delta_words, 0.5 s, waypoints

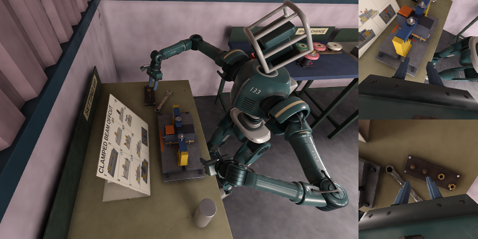R -139 781 978, -16 97 -16, -66 2 75, 42. L 164 711 401, -27 69 67, 93 0 37, 44. Base. Camera 896, 4 75 66, 100 -5 0

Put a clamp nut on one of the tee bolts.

R left 26 down 40 away 118 tipaway 7 cw 21 tipright 11 L right 0 B500500500
